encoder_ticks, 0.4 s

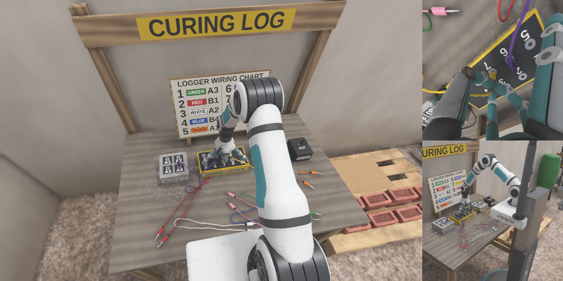R joints 1 54 93 0 33 4, 620 -6 105, 0 0 -100, 100 -8 0, 1, tips 0 -9 133, 112 -36 130, 6 6 134, -6 6 134, -109 -36 132. Torso joints 884. Base. Camera 18 173 976, 63 -12 -76, -18 -98 0
2056,2663,3110,2049,2420,2089,1,0,-9,133,112,-36,130,6,6,134,-6,6,134,-109,-36,132,884,0,0,2048

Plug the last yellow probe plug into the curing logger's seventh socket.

2055,2695,3093,2049,2406,2089,0,0,-2,129,104,-34,136,1,1,129,-1,2,130,-105,-34,136,883,0,0,2048
